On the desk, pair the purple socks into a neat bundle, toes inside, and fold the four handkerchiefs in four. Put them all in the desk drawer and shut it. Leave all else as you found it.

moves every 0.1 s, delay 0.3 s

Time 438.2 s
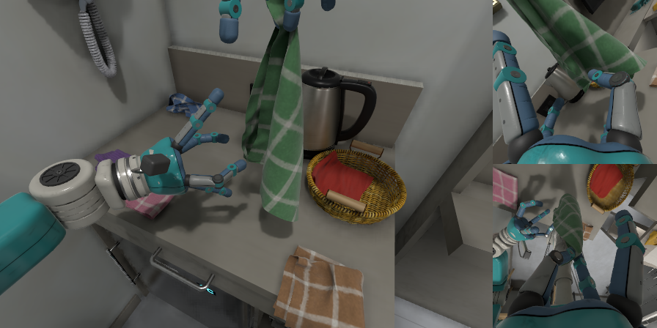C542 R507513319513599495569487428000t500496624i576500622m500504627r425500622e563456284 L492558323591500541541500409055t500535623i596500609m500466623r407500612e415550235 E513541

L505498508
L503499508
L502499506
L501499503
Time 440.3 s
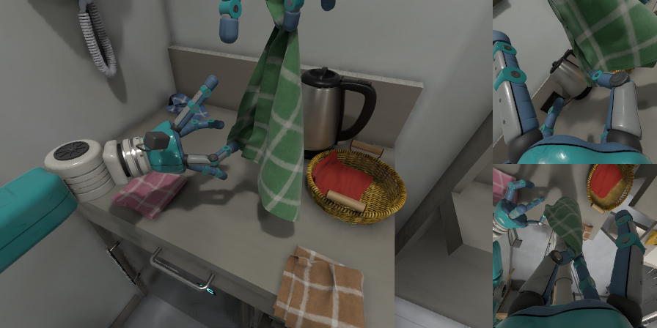C542 R507513319513599495569487428000t500496624i576500622m500504627r425500622e563456284 L488558334591499541541500409055t500535623i596500609m500466623r407500612e415549244 E513541

L498498502
hold
hold
hold
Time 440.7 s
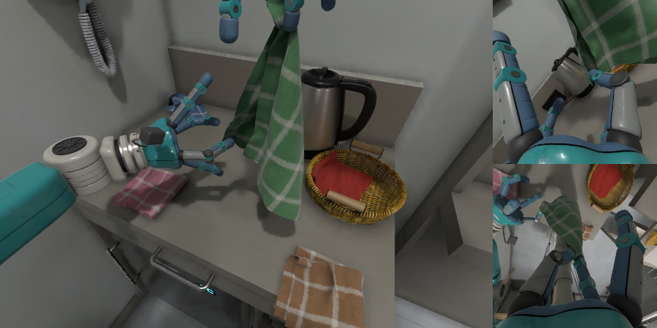C542 R507513319513599495569487428000t500496624i576500622m500504627r425500622e563456284 L486558337591500541541500409055t500535623i596500609m500466623r407500612e414548246 E513541

L501498498500499500500t500498500m500501500
L502497496500497500500t500495500m500505500
L502497495500496500500t500495500
L502497495500497500500t500495500
L502497495500497500500t500495500m500504500
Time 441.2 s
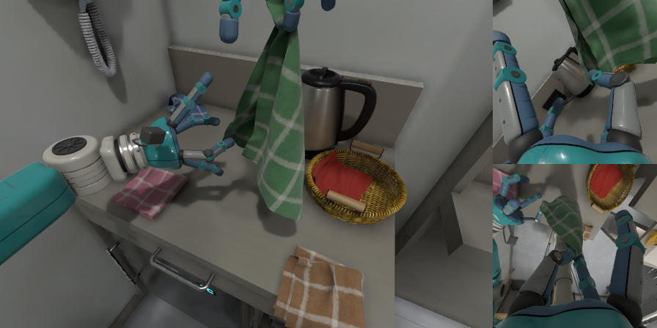C542 R507513319513599495569487428000t500496624i576500622m500504627r425500622e563456284 L486558336591500542542500409054t500534623i596500609m500466623r407500612e414548246 E513541

L502497496500496500500t500495500m500504500
L502497496500496500500t500495500m500504500
L502497495500497500500t500495500m500504500e498502493
L502497495500497500500t500495500m500504500
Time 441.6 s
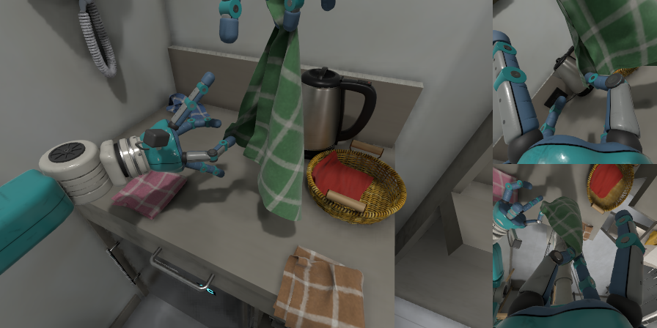C542 R507513319513599495569487428000t500496624i576500622m500504627r425500622e563456284 L487557335589500546546500411044t500528623i596500609m500471623r407500612e415549242 E513541

L501497496500496500500t500495500m500504500
L502497496500496500500t500495500m500504500
L502497495500496500500t500495500m500504500
L502496495500497500500t500495500m500504500
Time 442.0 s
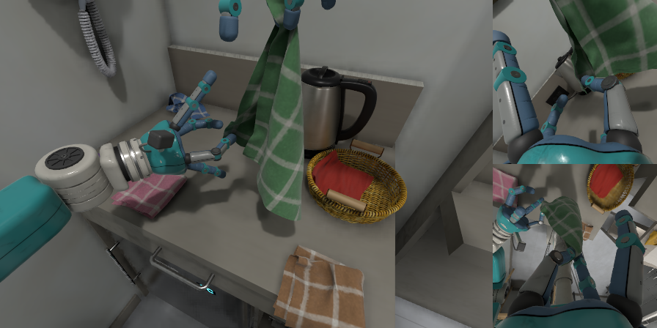C542 R507512319513599495569487428000t500496624i576500622m500504627r425500622e563456284 L488556333586500552552500414032t500521623i596500609m500476623r407500612e415549239 E513541

L502496496500497500500t500495500m500504500
L502497496500496500500t500495500m500505500
L502497496500496500500t500495500m500505500
Lt500495500m500505500
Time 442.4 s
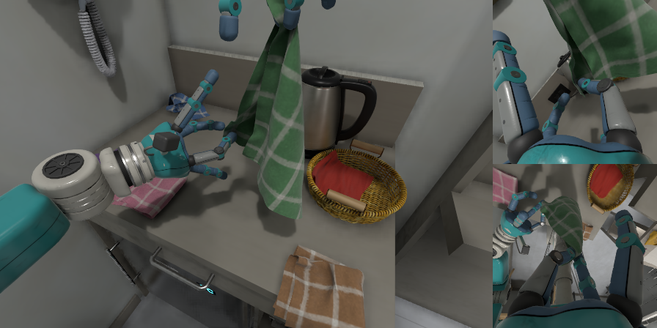C542 R507512319513599495569487428000t500496624i576500622m500504627r425500622e563456284 L489555332583500556556500417021t500515623i596500609m500480623r407500612e416550235 E513541

L500499498t500495500m500505500
Lt500495500m500505500
Lt500495500m500505500
Lt500495500m500505500
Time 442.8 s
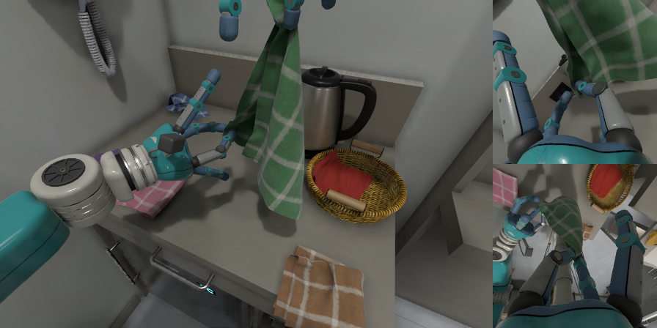C542 R507512319513599495569487428000t500496624i576500622m500504627r425500622e563456284 L489555331580500560560500420010t500509623i596500609m500485623r407500611e417550233 E513541

Lt500495500m500505500
Lt500495500m500506500
Lm500507499
Lm500509501
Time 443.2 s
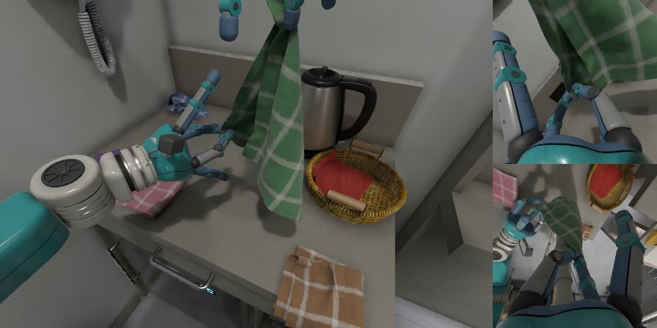C542 R507512319513599495569487428000t500496624i576500622m500504627r425500622e563456284 L489555330580500560560500420000t500503624i596500609m500490624r407500611e417550232 E513541

Lt500495498m500510500
Lt500490494i499500501m500513492r498500498
Lt500485490i497500503m500521484r501500500
Lt500481487i494500505m500526479r503500503
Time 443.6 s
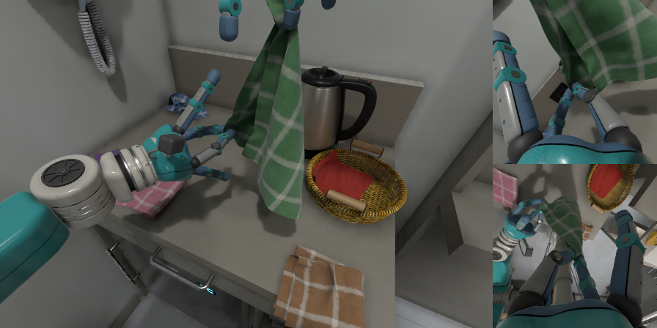C542 R507512319513599495569487428000t500496624i576500622m500504627r425500622e563456284 L489555330580500560560500420000t500503626i596500609m500491628r407500611e417550232 E513541

Lt500483489i493500505m500526481r504500503
Li494500504r504500503
Li495500504
Li494500504r504500503
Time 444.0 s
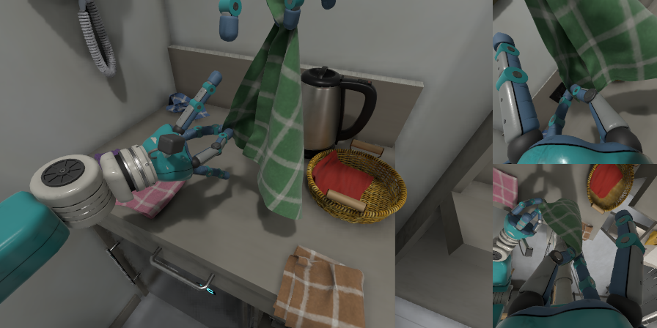C542 R507512319513599495569487428000t500496624i576500622m500504627r425500622e563456284 L489555331580500560560500420000t500500624i594500611m500491626r410500614e417550232 E513541

Lr503500502
Li495500503
Li495500503
Li495500503
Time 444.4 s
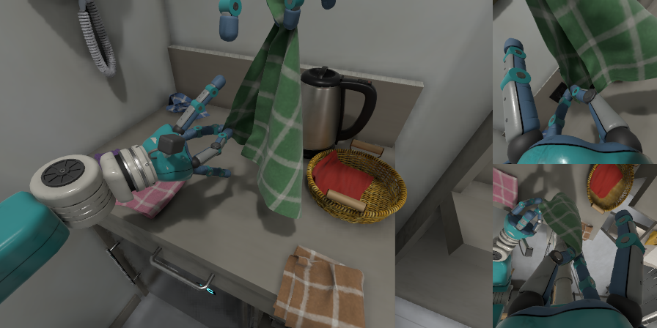C542 R507512319513599495569487428000t500496624i576500622m500504627r425500622e563456284 L489555331580500560560500420000t500499623i586500617m500490626r414500617e417550232 E513541

hold
Li498500501
hold
hold
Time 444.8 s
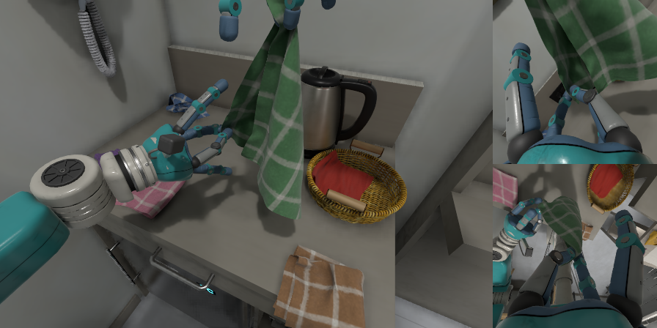C542 R507512319513599495569487428000t500496624i576500622m500504627r425500622e563456284 L489555331580500560560500420000t500499623i581500620m500490626r417500619e417550232 E513541

Li499500500
hold
Li499500500
Li498500501
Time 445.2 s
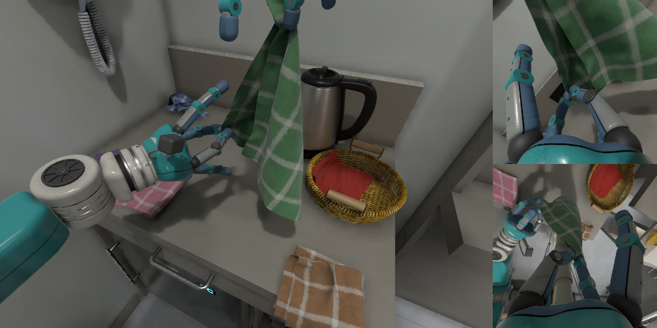C542 R507512319513599495569487428000t500496624i576500622m500504627r425500622e563456284 L489555331580500560560500420000t500499623i578500621m500490626r417500619e417550232 E513541

hold
hold
hold
hold
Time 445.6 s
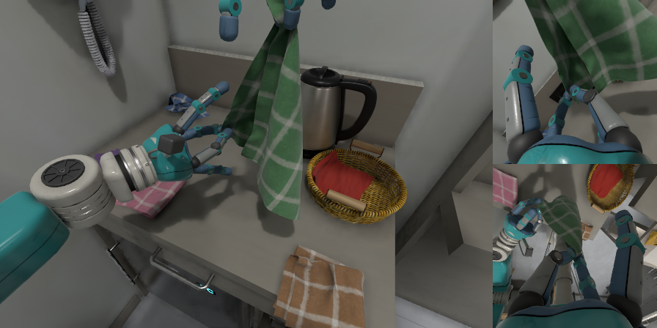C542 R507512319513599495569487428000t500496624i576500622m500504627r425500622e563456284 L489555331580500560560500420000t500499623i577500621m500490626r417500619e417550232 E513541

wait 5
R500499498501502502500e504497500 L498497500501501502500
R500499497501504503500 L496496499501502505500
R501499496501505505500 L494494499500504507500
R502499495501507507500 L492493499500505508500
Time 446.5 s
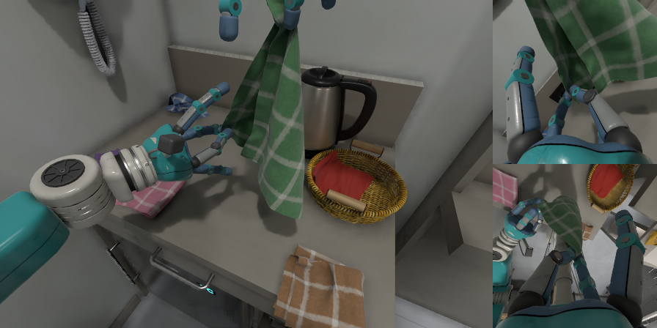C542 R507512319513599495569487428000t500496624i576500622m500504627r425500622e563456284 L489555331580500560560500420000t500499623i576500622m500490626r417500619e417550232 E513541

R502499494501508508500 L491492499500505510500
R502500494501509509500 L491491499500505511500
R501501494501509509500 L490491499500506511500
R501500494501509509500 L490492499500506511500
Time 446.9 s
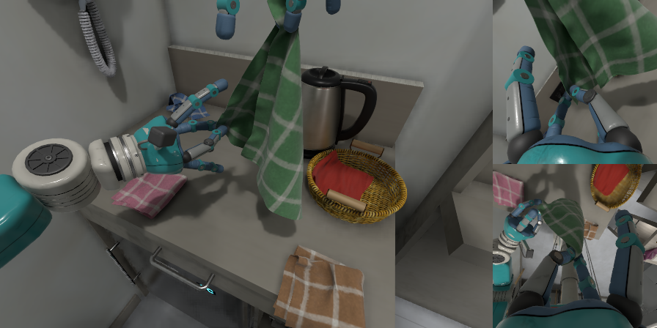C542 R507513318505600496563494423000t500496624i576500622m500504627r425500622e568456284 L487553330583508556555506417000t500499623i576500622m500490626r417500619e409549236 E513541

R501501494501509509500 L490492499500506511500
R501501493501509509500 L491491498500506511500
R501502493501509508500 L491491498500506511500
R501502494501510508500 L491491499500505511500
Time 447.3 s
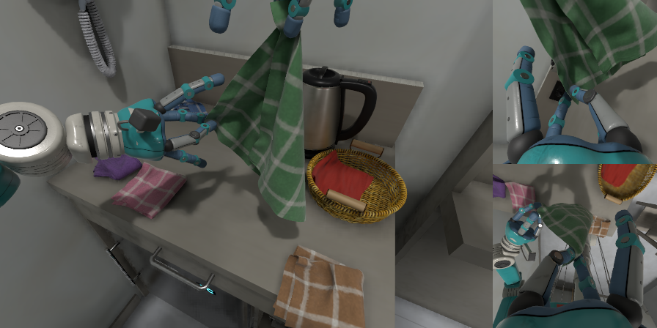C542 R508513315491600497552503415000t500496624i576500622m500504627r425500622e577458283 L483551330584523549546514413000t500499623i576500622m500490626r417500619e401546241 E513541

R501502495501509509500 L491491499501505511500
R501503494501509509500e519505494 L492491498501506511500
R501503494501509509500 L492492498500506511500
R500503494501509509500 L491492498500506511500
